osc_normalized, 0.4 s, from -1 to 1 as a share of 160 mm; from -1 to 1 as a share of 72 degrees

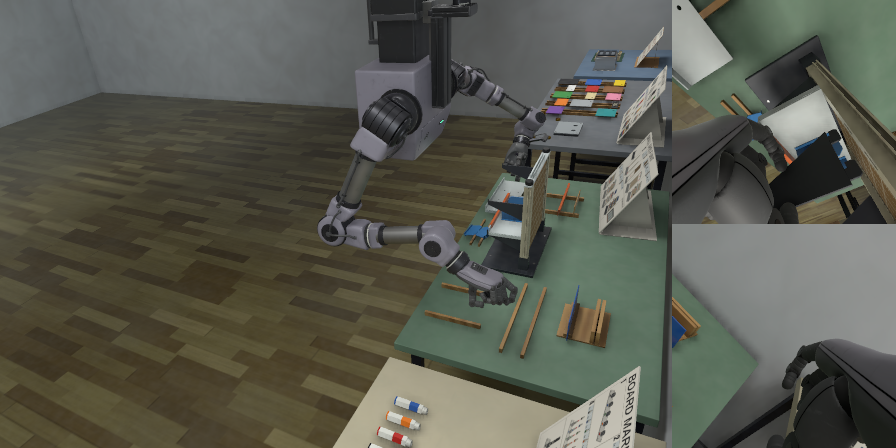R 351 -303 225, 27 -12 -96, 96 12 25, 30, tips 16 16 108, 24 77 110, 5 43 74, -11 40 66, -27 38 59. L 219 499 239, 8 -100 1, 17 2 99, 19, tips 15 -23 109, 23 -69 110, 5 -44 68, -12 -41 60, -27 -39 55. Base. Camera 599 -1368 1095, -48 73 -49, 86 49 -10

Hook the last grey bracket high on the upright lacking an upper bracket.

[0.000, 0.000, 0.000, 0.000, 0.000, 0.000, 0.39, 0.000, 0.000, 0.000, 0.000, 0.000, 0.000, 0.000, 0.000, 0.000, 0.000, 0.000, 0.000, 0.000, 0.000, 0.000, 0.019, -0.003, -0.007, 0.000, 0.000, -0.007, 0.91, 0.000, 0.000, 0.000, 0.000, 0.000, 0.000, 0.000, 0.000, 0.000, 0.000, 0.000, 0.000, 0.000, 0.000, 0.000, 0.000, 0.000, 0.000]
